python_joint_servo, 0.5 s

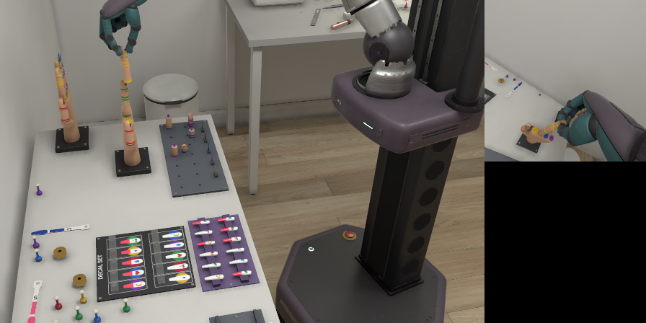R joints 60 39 65 79 -52 49 28, 630 -193 1089, 0 0 -100, 95 -30 0, 6, tips 14 36 124, 25 56 126, 6 58 125, -11 43 56, -22 42 51. Torso joints 653. Base. Camera 922 966 1629, -37 -72 -58, -90 44 1
arm.servo_j([1.056, 0.686, 1.135, 1.385, -0.905, 0.858, 0.491])
arm.gripper.move(0.006)
arm.move_thumb(0.014, 0.036, 0.124)
arm.move_index(0.025, 0.056, 0.126)
arm.move_middle(0.006, 0.058, 0.125)
arm.move_ring(-0.011, 0.043, 0.056)
arm.move_little(-0.022, 0.042, 0.051)
torso.move(0.653)
base.move(0.000, 0.000, 0.000)

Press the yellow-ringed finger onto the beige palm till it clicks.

arm.servo_j([0.980, 0.755, 1.003, 1.488, -1.039, 0.688, 0.636])
arm.gripper.move(0.000)
arm.move_thumb(0.016, 0.048, 0.121)
arm.move_index(0.023, 0.050, 0.124)
arm.move_middle(0.006, 0.053, 0.123)
arm.move_ring(-0.011, 0.044, 0.055)
arm.move_little(-0.022, 0.041, 0.051)
